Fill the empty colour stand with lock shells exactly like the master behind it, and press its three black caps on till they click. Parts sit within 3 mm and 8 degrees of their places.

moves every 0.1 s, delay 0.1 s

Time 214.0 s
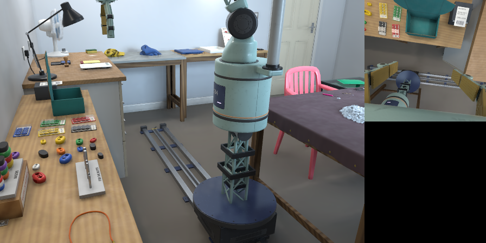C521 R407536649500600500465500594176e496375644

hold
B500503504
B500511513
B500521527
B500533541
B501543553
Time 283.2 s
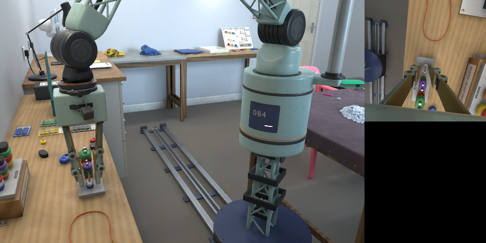C521 R436608434500600500407500464031e493432483

hold
hold
R500490500
R500479502500501500500
R498465510500502500500
R494461520500504500503
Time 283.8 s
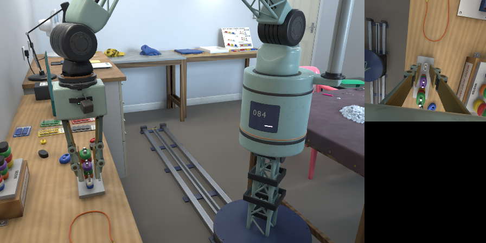C521 R436602435500600500406500465031e494429484

R490469536500508500500
R488484549500510499500
R486497555500511499500
R486502556501511499500
R486503556501512500500
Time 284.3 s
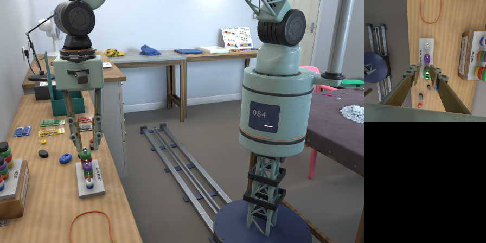C521 R430592457500600499402499480034e494417499

R486503556501512500500
R486503556501511500500
R486504556502511499500
R486504555502511500500
R486504556502512500500
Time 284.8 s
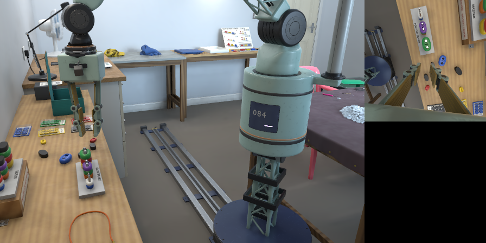C521 R423593487500600499400500501034e487414516

R486506555502512500500
R486511553501511500500
R489519543501508500500
R493524531502506500500
R496524516
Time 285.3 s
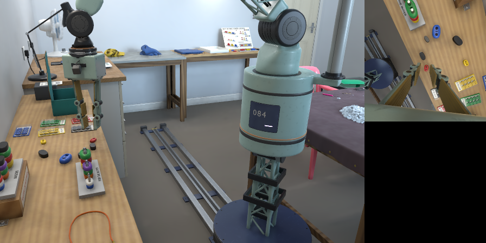C521 R416599513501600498402501520034e479415533

R498517506502501501500
R500508501
hold
hold
hold
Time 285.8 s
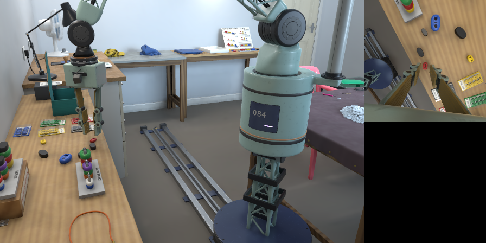C521 R416606516500600500402500522034e474420534

R500505500
R501510501
R501516501
R500517501
R500514501
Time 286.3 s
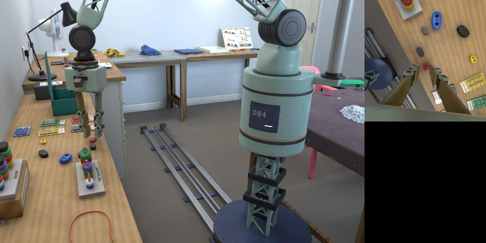C521 R416610516500600500402500522034e473423533

R500508500
R500503500
R500501500
hold
R500499500500501500477
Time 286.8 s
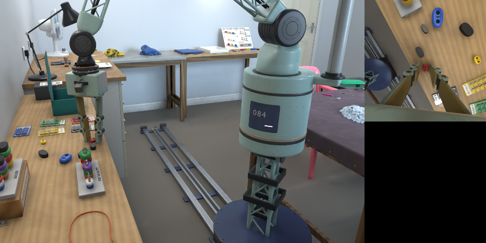C521 R416614516500600500402500522034e471426533

R500500500
hold
hold
hold
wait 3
R501491498500499500500
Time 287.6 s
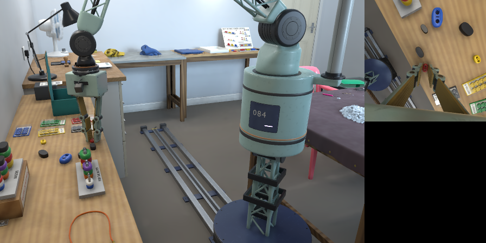C521 R416613516500600500403500523020e471426533

R502481493499498500500
R505471480500496500500
R508470466500493500500
R511475454501491499500
R513482449500490499500
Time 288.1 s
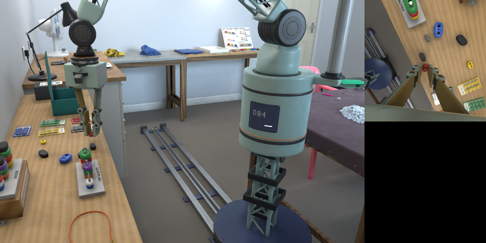C521 R418603508499600500401499517020e477418529

R513487446500489499500
R513487446499489499500
R513487446498489500500
R513489447498489500500
R513489447499489500500
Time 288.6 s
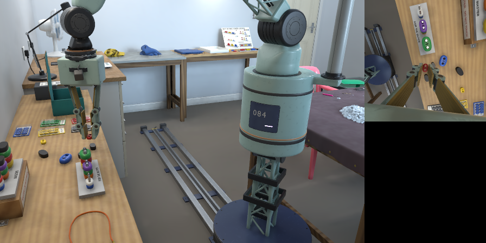C521 R424595480500600501400500497020e487416513

R513488446499489499500
R514488446499489499500
R513489446498489500500
R513494446498489500500
R512502449498490500500
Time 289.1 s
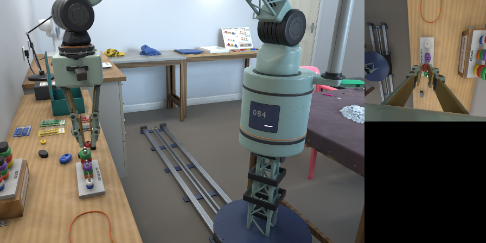C521 R431588452500600501403500477020e496416497

R510515461499492500500
R506526476499495500500
R502527489498498500500
R500519498
hold
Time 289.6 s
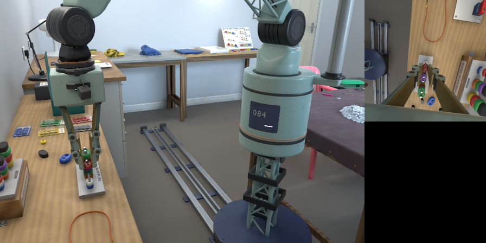C521 R436596434500600502406501465020e497425485

R500503502
hold
hold
hold
hold
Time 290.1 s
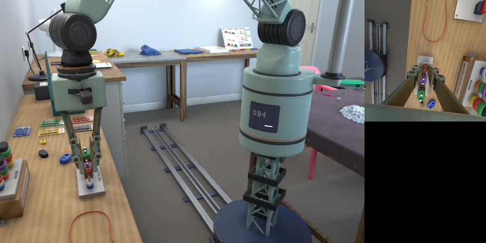C521 R436598435500600500406500465020e496426485

R499503500
R499507500
R500510500
R500511500
R500511500
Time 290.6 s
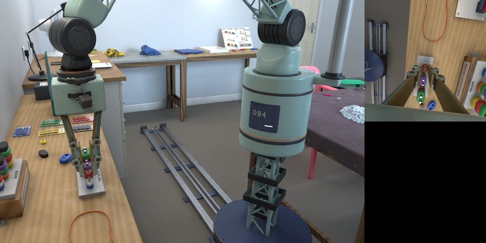C521 R435601435500600500406500465020e495427485

R500511500500500500511
R500507500
hold
hold
hold
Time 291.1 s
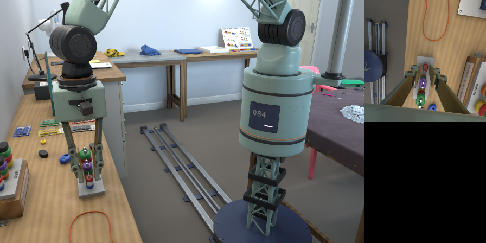C521 R435605435500600500406500465031e494430483

hold
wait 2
R500490500
R499479501
R495465505
R488461511500498500509
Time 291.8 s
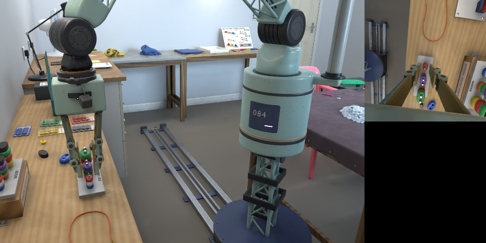C521 R435599435500600500406500465031e495427485

R475474523500495500500
R464493534500492499500
R458510540500491499500
R458513541500491499500
R459512540500491501500
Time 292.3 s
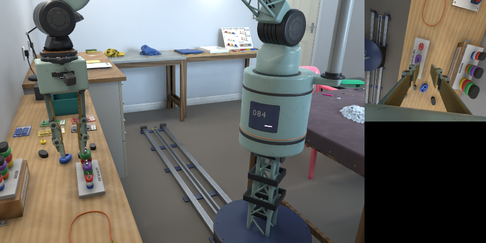C521 R419592450501600499411500455040e490423496

R458513540501492501500
R458512540501492501500
R458512540501491501500
R458512540500491502500
R459512539500492502500
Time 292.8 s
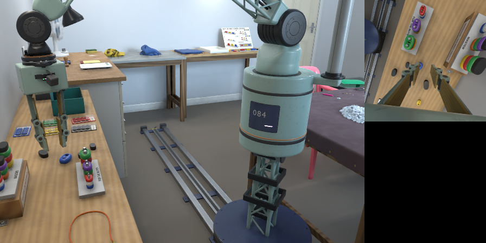C521 R397598471502600500419501441040e475433509

R462513535501493502500
R469513530501494502500
R479510520501495502500
R488508512
R495505504
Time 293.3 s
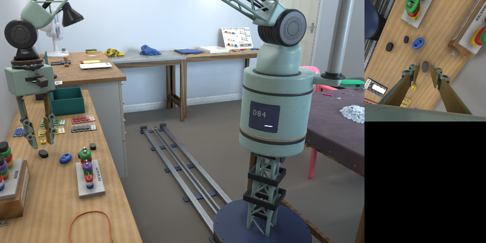C521 R381604487501600499427501432040e464442519

hold
hold
R500501499
hold
hold
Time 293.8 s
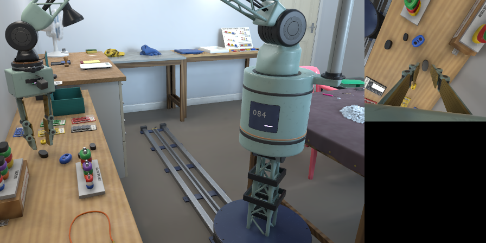C521 R381605487500600500427500432040e464443519

R500505500
R500510500
R500516500
R501517500
R501514500
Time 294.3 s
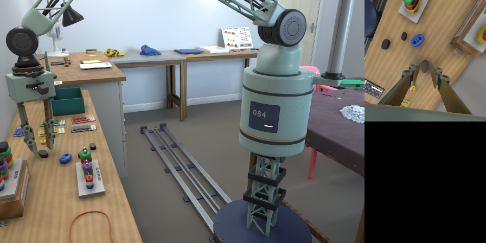C521 R381610487500600500427500432040e463445519

R500508499
R500503500
R500501500
hold
R500500500499501500477
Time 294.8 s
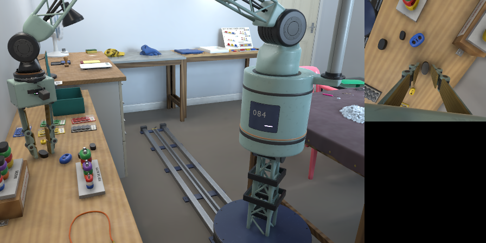C521 R381613487500600500427500432040e462448518

R500500500
R500500500500500500500
hold
hold
hold
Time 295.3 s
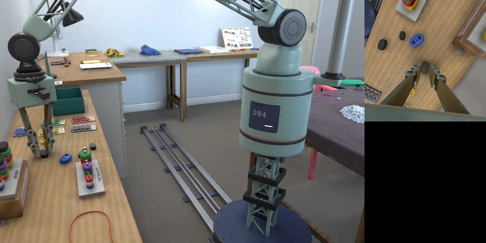C521 R381613487500600500426500432025e462448518

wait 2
R502491499
R505480497500501500500
R516468491500504500500
R529465485500507499500
R539467479501510499500
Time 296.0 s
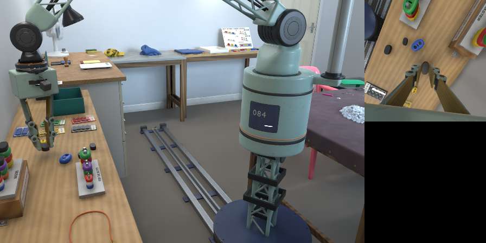C521 R385604484499600499424499435025e465441518

R544472476501511499500
R546477474501511498500
R547479475500511497500
R547480475500512498500
R546484475500512498500
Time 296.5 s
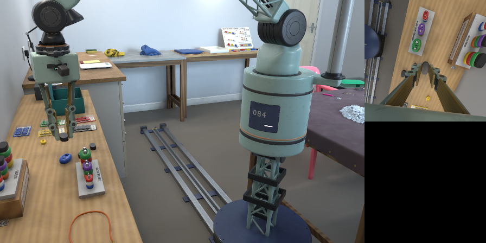C521 R409590472498600500412498452025e482422511

R541496477500510498500
R532510482500508498500
R518517489
R507515496
R501508499
